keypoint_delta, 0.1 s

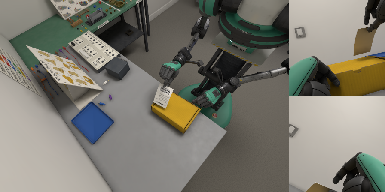R 39 581 378, -46 49 -74, -36 -86 -35, 5, tips 15 32 125, 16 61 125, 6 43 74, -10 40 66, -21 39 60. L 190 718 346, -77 62 -13, 42 65 63, 12, tips 15 -28 124, 15 -65 126, 7 -44 74, -9 -40 66, -21 -39 59. Base. Camera 1559, -10 87 48, 99 12 0

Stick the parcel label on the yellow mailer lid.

R495500495499497498502504501t500500500i500500500m500500500r500500500l501500499 L487500483502503502498498497t500500500i500500499m500500500r500499500l500500500 B500500500
